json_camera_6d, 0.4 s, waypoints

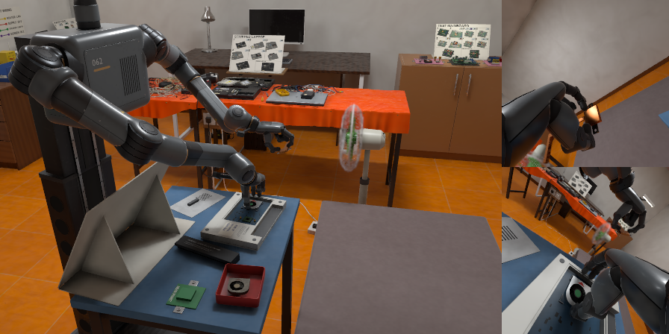R 5 110 1523, 8 84 54, 36 -53 77, 62, tips 16 4 123, 27 83 125, 6 83 125, -13 42 58. L 127 -70 1657, 49 80 36, -87 43 24, 14, tips 17 -25 108, 26 -67 110, 6 -45 63, -14 -43 57. Base. Camera 1558, -2 -91 -42
{"right": {"position": [0.005, 0.110, 1.523], "rotation": [-0.930, -0.133, 0.342, 0.359, -0.530, 0.769], "gripper": 0.062, "thumb": [0.016, 0.004, 0.123], "index": [0.027, 0.083, 0.125], "middle": [0.006, 0.083, 0.125], "ring": [-0.013, 0.042, 0.058]}, "left": {"position": [0.127, -0.070, 1.657], "rotation": [-0.040, 0.428, -0.903, -0.872, 0.427, 0.240], "gripper": 0.014, "thumb": [0.017, -0.025, 0.108], "index": [0.026, -0.067, 0.110], "middle": [0.006, -0.045, 0.063], "ring": [-0.014, -0.043, 0.057]}, "base": [0.000, 0.000, 0.000]}

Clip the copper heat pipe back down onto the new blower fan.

{"right": {"position": [0.006, 0.105, 1.520], "rotation": [-0.930, -0.135, 0.342, 0.360, -0.528, 0.769], "gripper": 0.058, "thumb": [0.017, 0.009, 0.123], "index": [0.027, 0.084, 0.125], "middle": [0.006, 0.084, 0.124], "ring": [-0.013, 0.041, 0.062]}, "left": {"position": [0.127, -0.070, 1.657], "rotation": [-0.040, 0.428, -0.903, -0.872, 0.427, 0.241], "gripper": 0.000, "thumb": [0.020, -0.047, 0.098], "index": [0.024, -0.045, 0.096], "middle": [0.006, -0.045, 0.063], "ring": [-0.013, -0.043, 0.057]}, "base": [0.000, 0.000, 0.000]}
